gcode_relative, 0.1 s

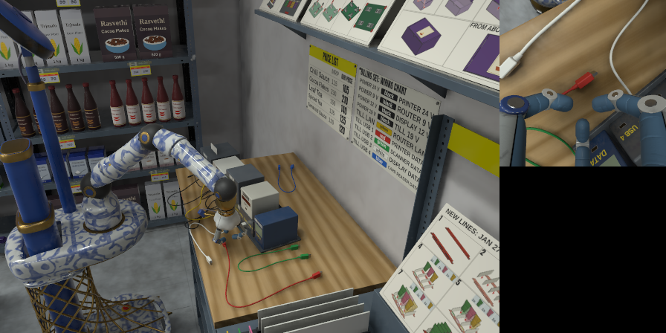R 453 -352 901, 10 26 -96, 90 38 20, 27, tips 0 -22 133, 18 11 132, -19 11 133. Base. Camera 46 -1435 1790, 37 81 -46, 90 -43 -2

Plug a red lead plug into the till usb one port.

G91 G1 X-2.5 Y2.0 Z0.4 A-2.7 B-1.6 C2.6 S27.2
